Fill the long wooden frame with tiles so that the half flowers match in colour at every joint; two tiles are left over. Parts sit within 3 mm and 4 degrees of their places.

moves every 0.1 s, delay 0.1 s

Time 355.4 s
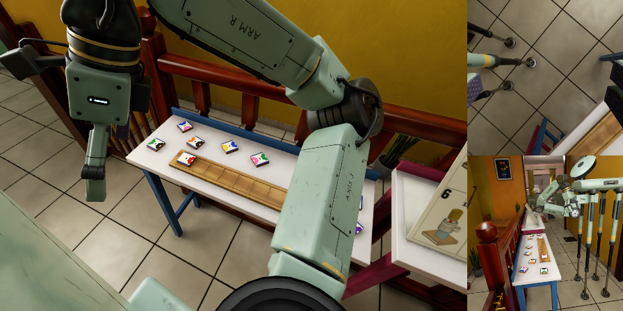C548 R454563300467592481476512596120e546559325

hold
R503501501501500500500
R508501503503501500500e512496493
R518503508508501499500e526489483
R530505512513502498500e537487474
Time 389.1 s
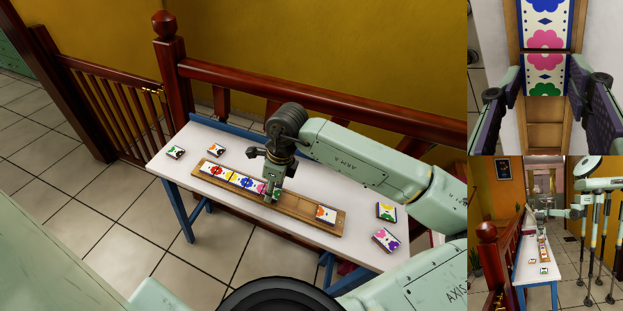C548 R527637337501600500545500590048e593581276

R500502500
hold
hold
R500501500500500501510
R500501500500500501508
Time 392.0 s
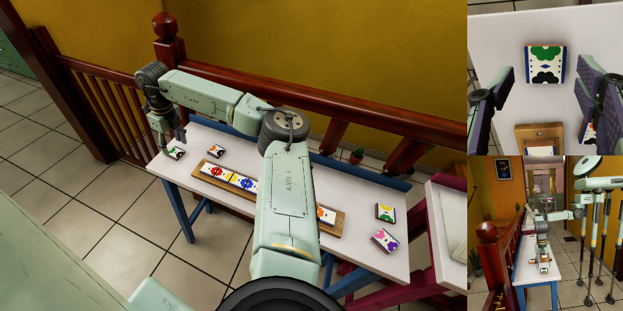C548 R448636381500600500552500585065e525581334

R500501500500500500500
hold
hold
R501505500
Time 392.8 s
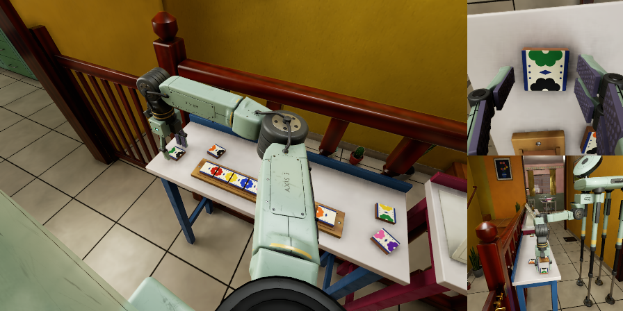C548 R448641381500600500552500585064e525584334

R500505500500500500476
hold
hold
hold
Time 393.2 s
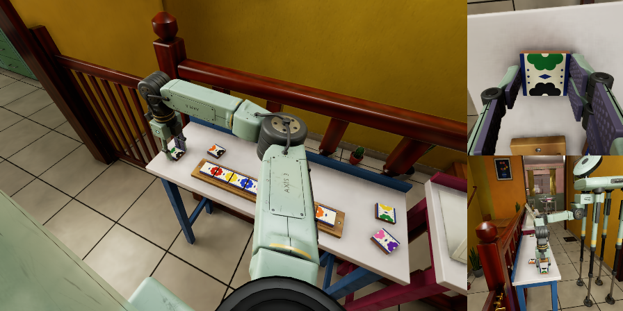C548 R448642381500600500552500585048e525585334

hold
hold
hold
R500496500500500500504
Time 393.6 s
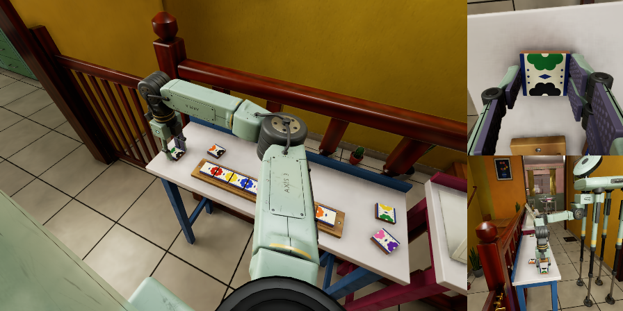C548 R448642381500600500552500585048e525585334

R501491500
R506484497
R513478493
R526477486
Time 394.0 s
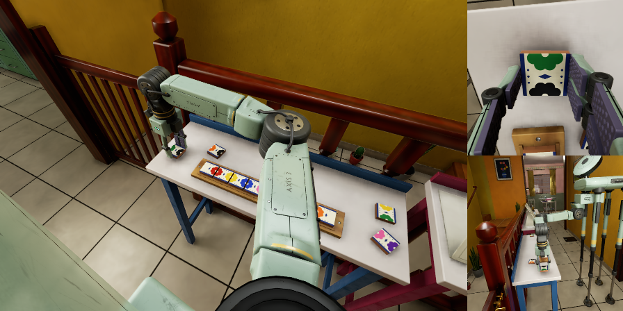C548 R450637380500600500552500585048e526583334

R538481479500499500500
R549489473499498500500
R553495471e555505477
R556499470499498500500
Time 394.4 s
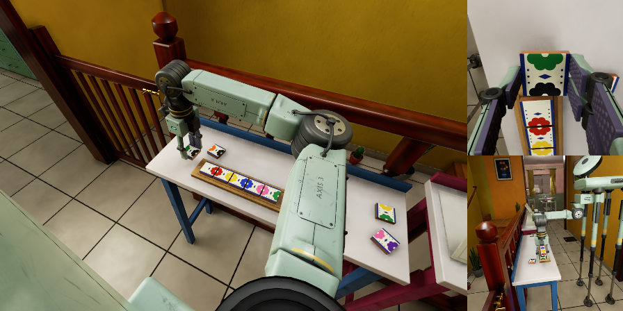C548 R467630371500600501550499586048e543579329

R556500469
R557500468499499499500
R557500469499498499500
R556501469
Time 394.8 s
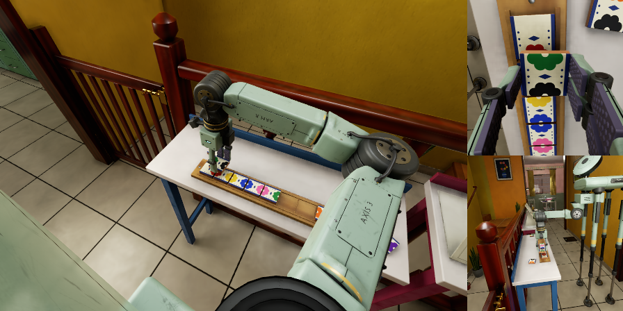C548 R491630357500600501549499587048e566582315

R556501469499499500500
R557500468499498500500
R556500469
R557502469e532491438
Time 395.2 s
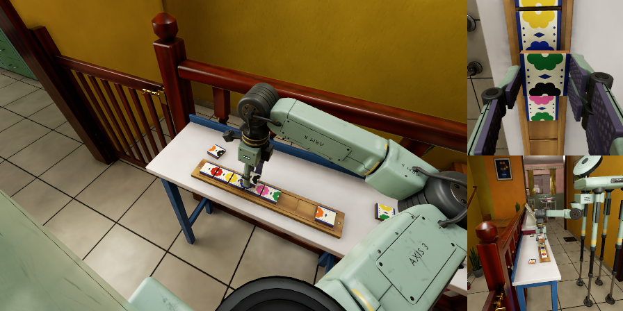C548 R515630344500600501546499589048e585583293

R553504471499499500500
R543507476499498500500
R531509483
R518509491
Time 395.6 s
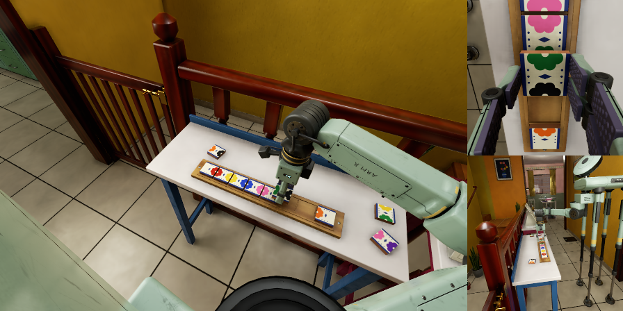C548 R536633333499600501545500590048e596583267

R508507496
hold
hold
hold
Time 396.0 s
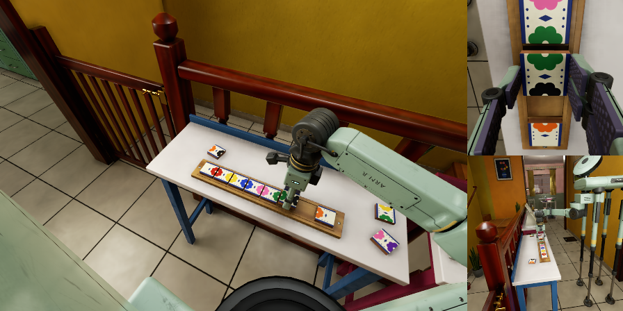C548 R539635331500600500544500590048e597584262

R500503501
R500506501
R500507500
R500507500
R500507500
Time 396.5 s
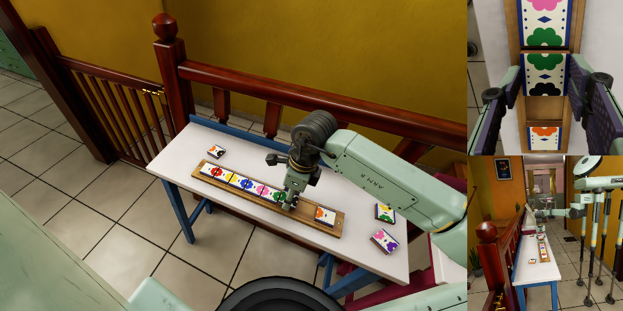C548 R539637331500600500544500590048e597585262

R500505500
hold
hold
R500501500500500500510
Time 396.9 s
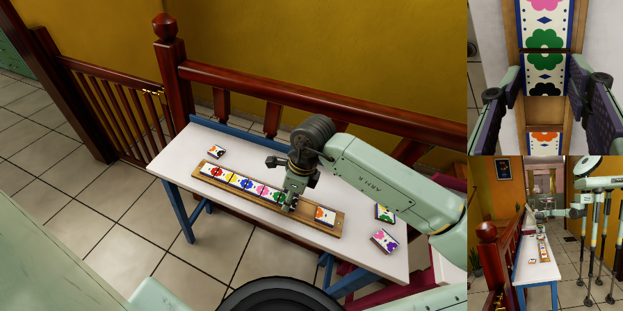C548 R539639331500600500544500590048e597586262

R500501500500500500508
hold
hold
R500499500500500500509
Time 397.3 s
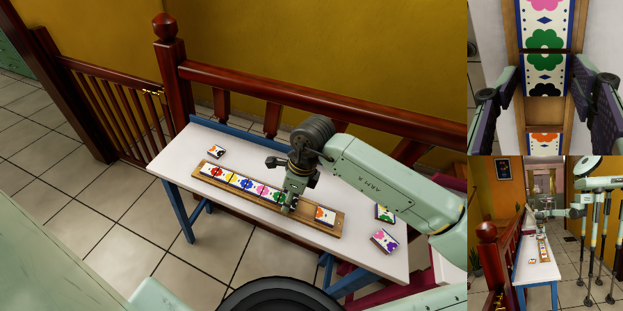C548 R539639331500600500544500590056e597586262

R500496500
R497492502
R493487506502501499500
R485483516508502498500
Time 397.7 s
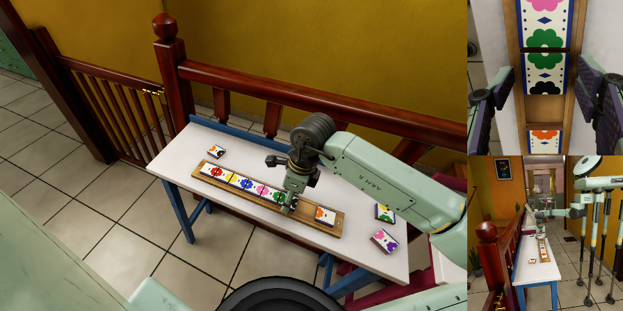C548 R539638331500600500544500590065e597585263

R474480527516502497500
R464481536523503497500e493496528
R457484543529503499500
R454488546526503502500
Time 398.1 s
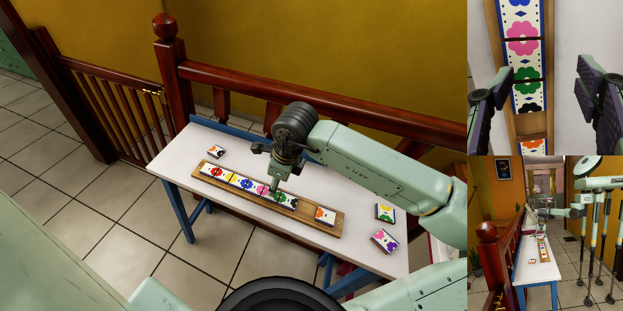C548 R526628344505596527548475584065e594581275

R453492546519503506500
R452497546509503507500e475512550
R454501544500502507500e468509553
R454506544490503506500
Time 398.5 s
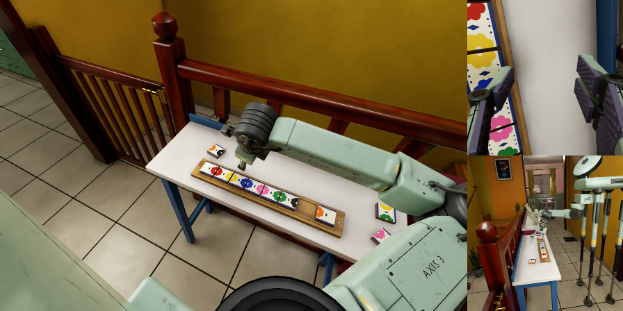C548 R506625364500589547554461575065e583584296

R455512543480503504500
R460516536473503501500
R469520527472503498500
R479518517478502498500
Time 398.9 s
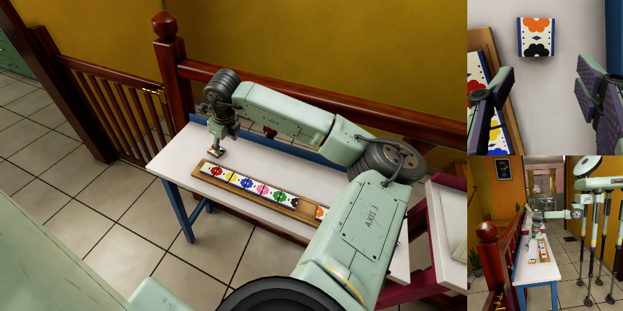C548 R488631381498599517559488580065e559582320

R489513508488500499500
R497507502495500499500
R500503500
hold
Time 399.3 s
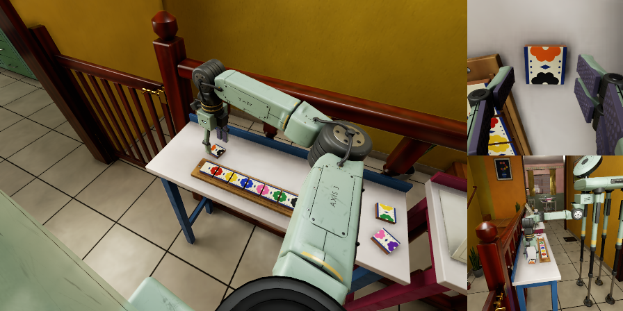C548 R484635384500600500559500581065e551583325

hold
hold
R500505500
R500510500
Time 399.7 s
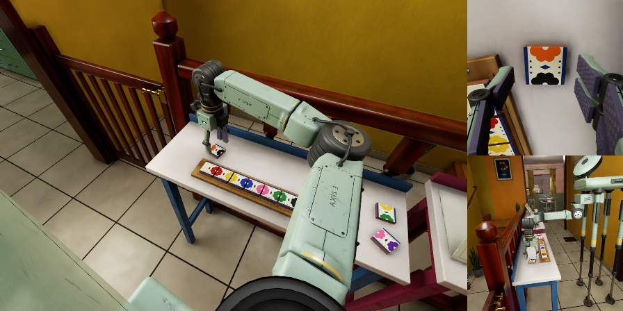C548 R484636384500600500559500580065e552583325

R500513500
R501513500500500501490
R501509500
R500504500500500500476
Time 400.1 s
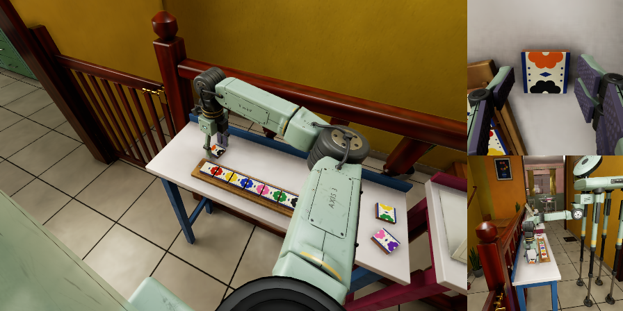C548 R484641384499600500559501580060e552586324

hold
hold
hold
hold
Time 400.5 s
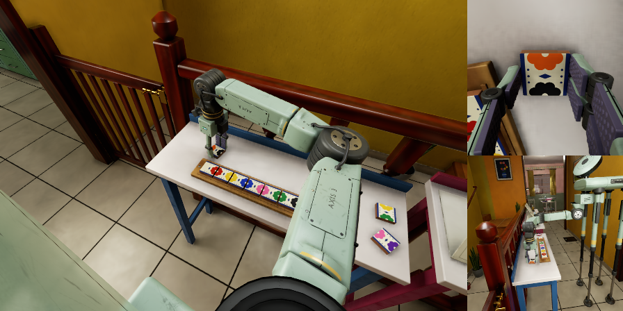C548 R484642384500600500559500581048e552586325

hold
hold
R500496500
R501492500500501500504
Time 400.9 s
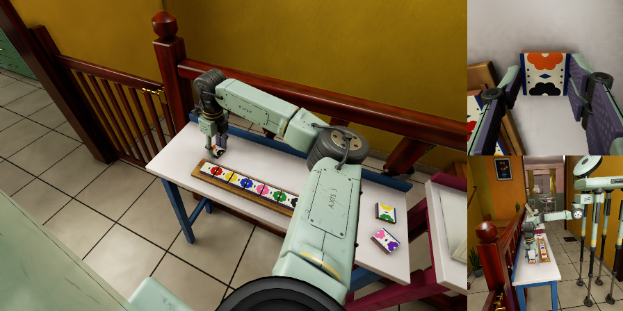C548 R484641384500600500559500581048e552586325

R503484498501504500500
R507478494501509500500
R515477487500518500500e517494490
R522481480499528500500
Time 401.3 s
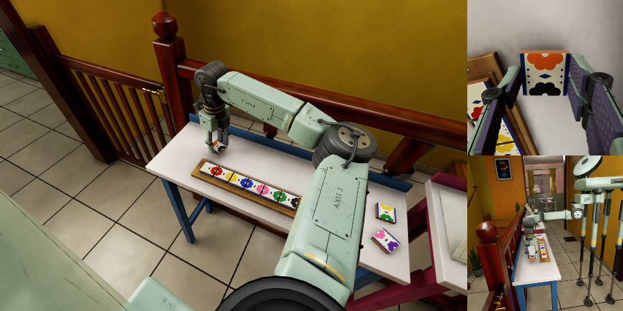C548 R486634382500600501567499574048e554583324

R529488475499536500500
R532494473499540500500
R532499472499541500500
R533500471499542500500e532490471
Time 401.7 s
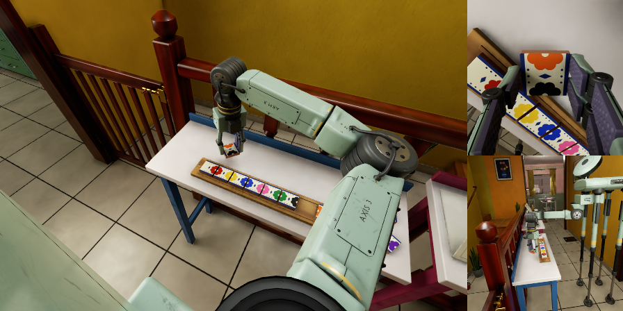C548 R498629371500600501596500529048e566581315

R533500471499542500500e531487468
R532500472500541500500
R532502472499541500500
R534499471499542500500
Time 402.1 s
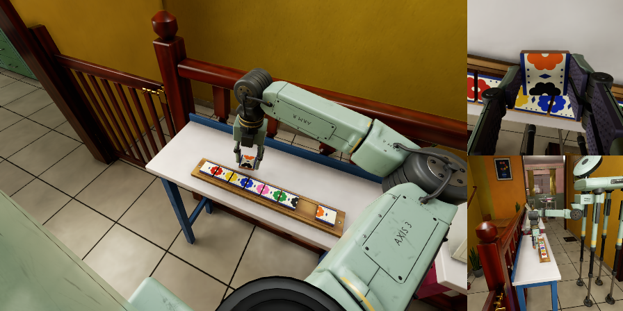C548 R514629357500600501592500460048e582578297

R532499471499541500500
R533500472500542500500
R533500472499542500500e519502461
R533500471499542500500
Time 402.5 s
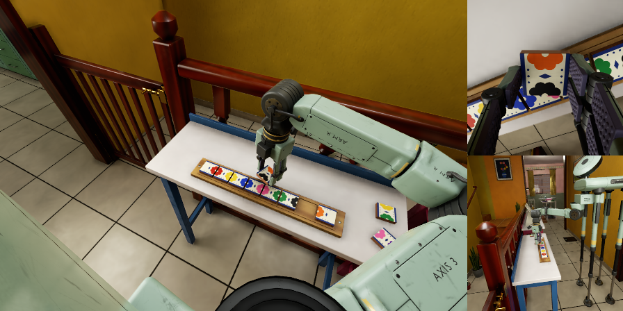C548 R527630346500600501558501418048e590577285

R532500472499541500500
R532501472500541500500
R532501473500540499500
R531503473499539499500
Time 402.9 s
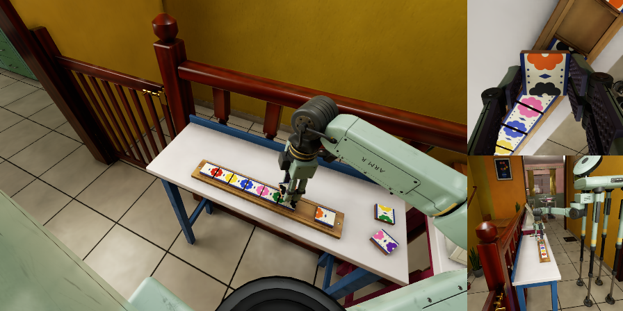C548 R541631334500600501499501400048e596579266

R524506479499531500500
R518509485499523500500
R511509491500514500500
R504506496500506500500
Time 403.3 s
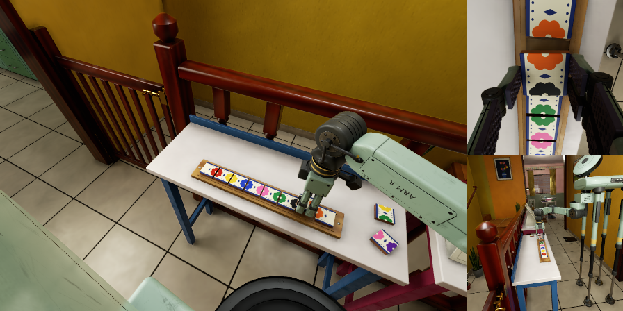C548 R551635325500600500457500410048e599580249

R501503499e500504499
R500501500e500504501
R500500500
hold
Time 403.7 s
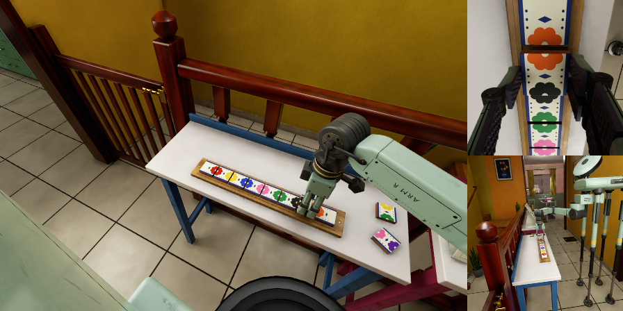C548 R551634325500600500456500410048e599580249

hold
R500503501
R500506500
R500507500
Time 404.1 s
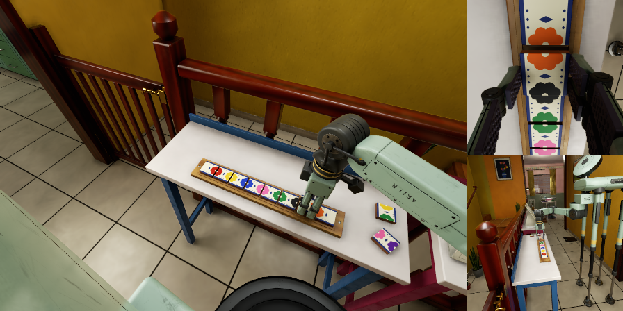C548 R551635325500600500456500410048e599580249

R500508500
R500507500
R500504500
R500502500
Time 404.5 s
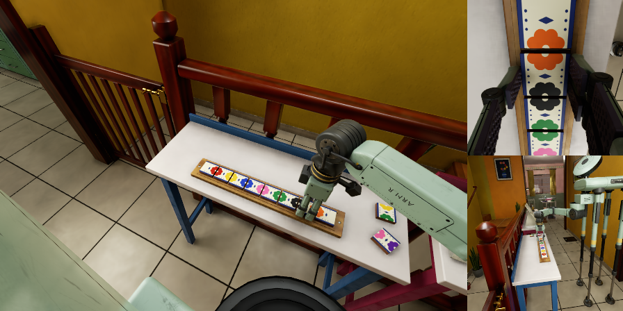C548 R551638325500600500456500410048e599581249

hold
hold
R500500500
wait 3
R500500500500500500510
R500500500500500500508
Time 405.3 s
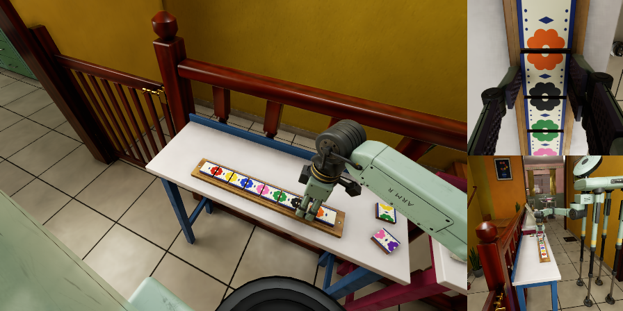C548 R551638325500600500456500410048e599581249

hold
hold
R500500500500500500523
R500498500
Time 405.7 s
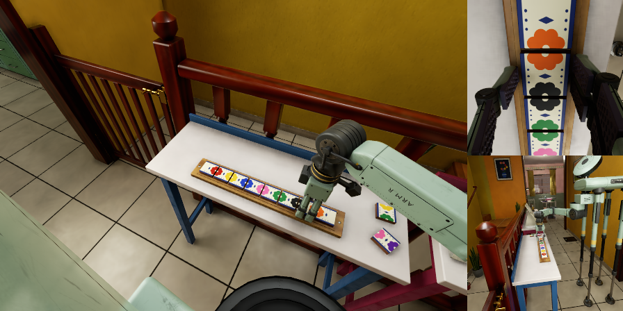C548 R551638325500600500456500410056e599581249

R500493500
R500483500502500499500
R501473502505500497500
R503465505508500495500
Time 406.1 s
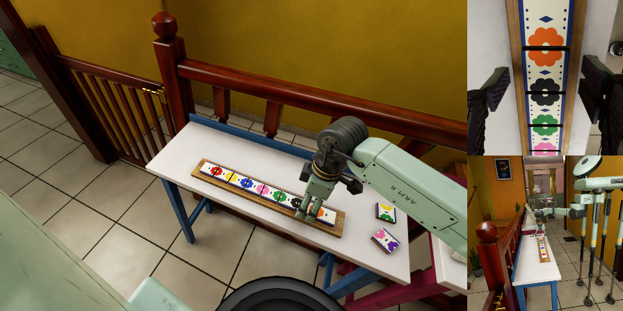C548 R551634325501600501456501410078e599579248

R504459508512500494500
R505459511514500493500
R506460512514500493500
R506465511514500493500e498490492
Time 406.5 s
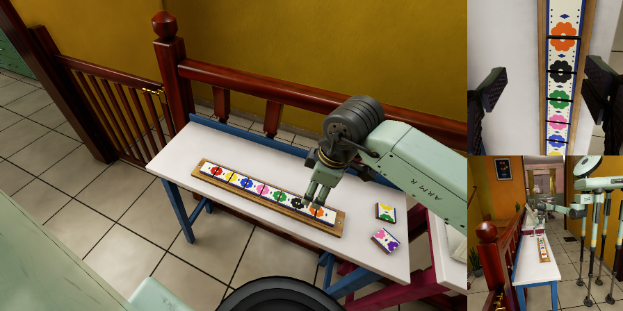C548 R553616329511597520457523413079e598569244

R505473509513500493500
R504485506510500495500
R502493504506500497500
R501498502
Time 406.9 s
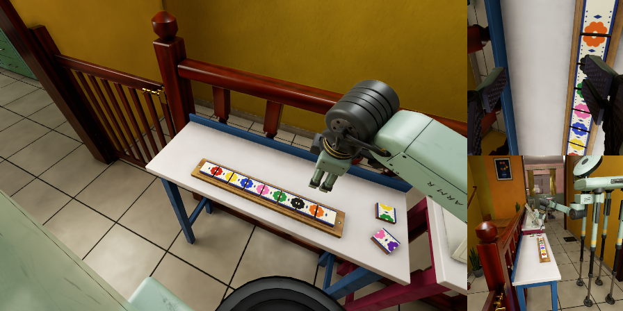C548 R555606332518592535459539417079e598568241

hold
hold
hold
hold
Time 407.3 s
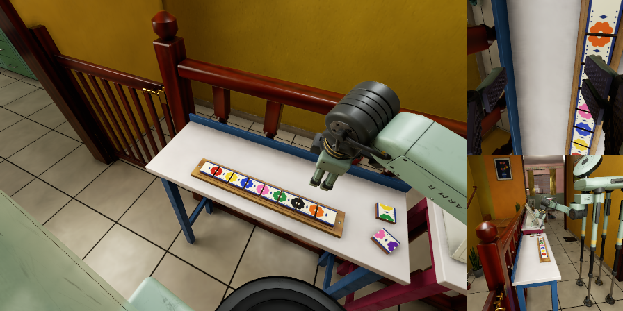C548 R555606333519591536460541418079e598568241

hold
hold
hold
hold
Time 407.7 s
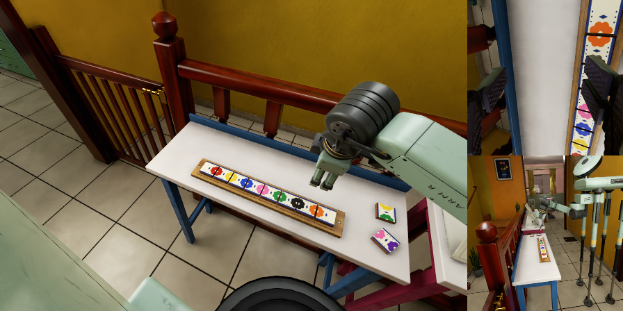C548 R555606333519591536460541418079e598568241

hold
hold
hold
hold
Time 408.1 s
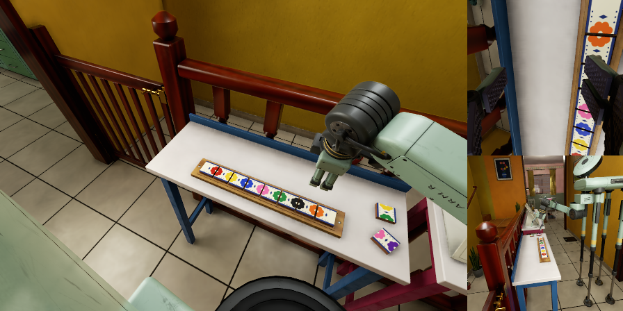C548 R555606333519591536460541418079e598568241

done
